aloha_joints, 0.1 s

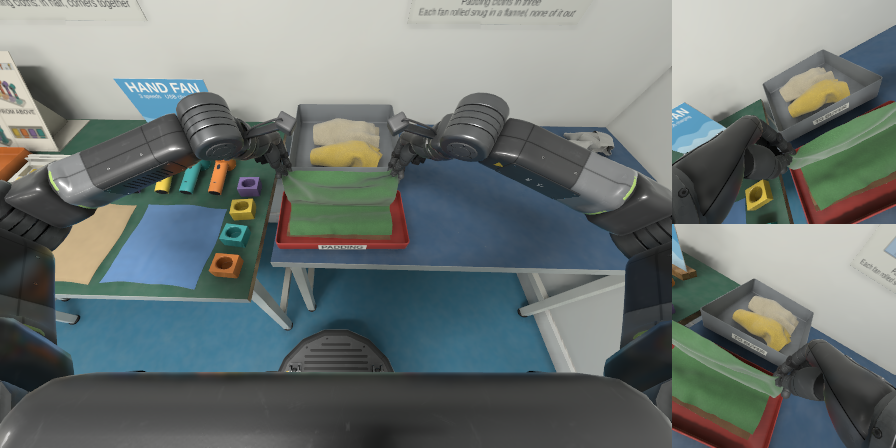R joints 71 49 -67 118 -128 77 -110, 483 -139 975, 0 21 -98, 100 0 0, 0, tips 17 50 124, 24 56 127, 5 35 117, -10 42 56, -22 42 51. L joints 73 46 -70 118 51 -78 73, 483 122 975, -1 -21 -98, -100 0 1, 0, tips 17 -49 122, 26 -53 126, 5 -36 118, -10 -43 56, -22 -42 51. Torso joints 296. Base. Head 0 55. Camera 83 0 1373, 54 0 -84, 0 -100 0
[1.281, 0.805, -1.213, 2.059, 0.892, -1.364, 1.266, 0.00, 0.017, -0.049, 0.122, 0.026, -0.053, 0.126, 0.005, -0.036, 0.118, -0.010, -0.043, 0.056, -0.022, -0.042, 0.051, 1.244, 0.849, -1.169, 2.066, -2.238, 1.350, -1.921, 0.00, 0.017, 0.050, 0.124, 0.024, 0.056, 0.127, 0.005, 0.035, 0.117, -0.010, 0.042, 0.056, -0.022, 0.042, 0.051, 0.296, 0.000, 0.000, 0.000, 0.001, 0.960]

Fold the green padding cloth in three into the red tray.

[1.261, 0.825, -1.217, 2.108, 0.872, -1.372, 1.295, 0.00, 0.021, -0.080, 0.103, 0.017, -0.030, 0.116, 0.004, -0.031, 0.115, -0.010, -0.043, 0.056, -0.021, -0.042, 0.051, 1.227, 0.865, -1.174, 2.114, -2.258, 1.359, -1.888, 0.00, 0.020, 0.086, 0.101, 0.018, 0.031, 0.115, 0.004, 0.033, 0.115, -0.011, 0.042, 0.056, -0.021, 0.041, 0.051, 0.296, 0.000, 0.000, 0.000, 0.001, 0.957]
